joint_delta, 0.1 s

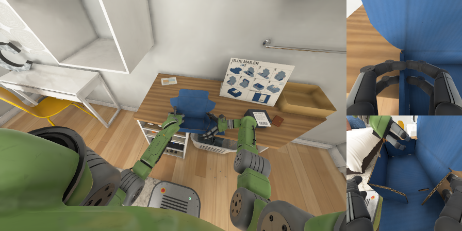R joints 14 15 42 20 101 -118 24, 558 -116 33, 1 91 -41, 100 -2 -3, 126, tips 19 -92 135, 18 92 135, -18 92 135, -18 -92 135. L joints -16 -37 69 63 -5 -56 134, 582 85 50, 77 5 -63, 7 -100 1, 0, tips 19 9 129, 18 -4 124, -18 -15 130, -18 12 130. Torso joints 704. Base. Camera 96 -31 726, 57 17 -80, 24 -97 -3

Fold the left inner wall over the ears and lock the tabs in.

R500506495498500500497499t500500500i500496503m500500500r500500500 L496504486485493498516500t500499500i500503505m500504499r500498500 T498 B500500500
